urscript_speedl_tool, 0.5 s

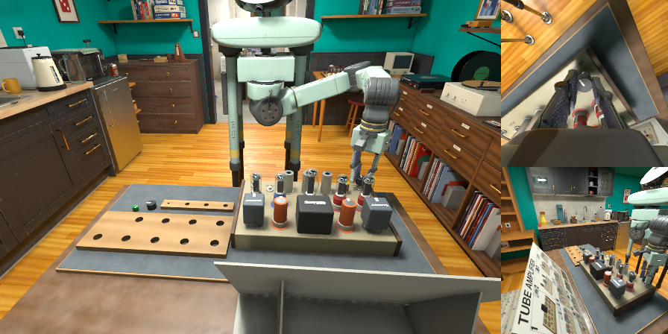R 319 403 664, 0 100 0, 74 0 -67, 26. Base. Camera 514, -1 48 88, 100 2 0

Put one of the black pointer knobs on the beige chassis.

speedl(in_tool([0.000, 0.001, 0.017, 0.00, 0.00, -0.01]), a=5)
rq_move(254)
set_base([0.000, 0.000, 0.000])
